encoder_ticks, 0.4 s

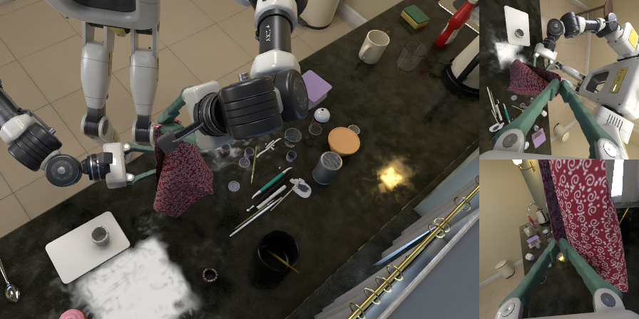R joints 96 -9 -89 48 -15 48 -109, 548 315 192, -31 95 -7, 94 30 -18, 1. L joints -35 147 45 47 44 115 2, 613 320 433, -36 -54 -76, -68 -41 61, 1. Torso joints 484. Camera 1053 414 1065, -52 6 -85, -8 99 12
3143,1947,1030,2597,1880,2594,810,1,1653,3718,2563,2588,2543,3357,2074,1,484

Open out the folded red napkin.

3143,1947,1030,2598,1880,2594,810,0,1653,3718,2563,2588,2543,3357,2074,0,484
